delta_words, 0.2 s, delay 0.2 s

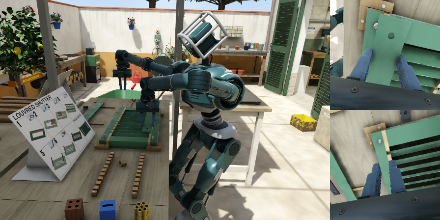R -260 383 1462, 0 100 0, 100 0 -3, 16. L -72 462 1073, 0 100 3, -100 0 2, 44. Base. Camera 569, 1 34 94, 100 -3 0

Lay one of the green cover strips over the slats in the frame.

R right 0 L right 24 down 26 away 1 ccw 1 close 10 B500500500
